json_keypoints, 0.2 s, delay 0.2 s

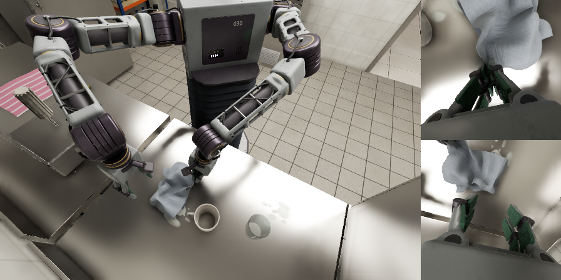R 586 -417 170, 0 0 -100, 72 -69 0, 64. L 553 -227 42, -3 -16 -99, -70 -70 14, 2. Camera 847 -264 705, -55 15 -82, 24 97 2
{"right": {"points": [585.6, -417.7, 290.3, 555.2, -388.5, 170.4, 615.9, -446.3, 170.2]}, "left": {"points": [556.8, -207.4, 160.3, 545.1, -234.5, 43.5, 560.4, -219.0, 40.4]}}

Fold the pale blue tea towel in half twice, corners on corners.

{"right": {"points": [582.0, -421.1, 294.1, 558.3, -381.6, 175.6, 608.9, -448.3, 172.9]}, "left": {"points": [556.5, -206.9, 176.6, 545.7, -234.2, 59.8, 558.5, -219.1, 56.8]}}
